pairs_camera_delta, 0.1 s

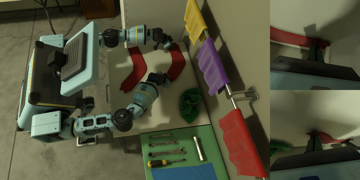R 225 -67 1231, 52 -2 85, -61 -70 36, 4. L 282 -327 1359, 64 18 75, -26 -87 43, 4. Base. Camera 1212, -1 -45 -90

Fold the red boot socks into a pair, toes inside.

R: position x=+1 y=+2 z=+4 rotation rx=-0.3 ry=-0.3 rz=+0.2 grip=+2 | L: position x=+0 y=+2 z=+4 rotation rx=-0.1 ry=-0.4 rz=+0.2 grip=+1
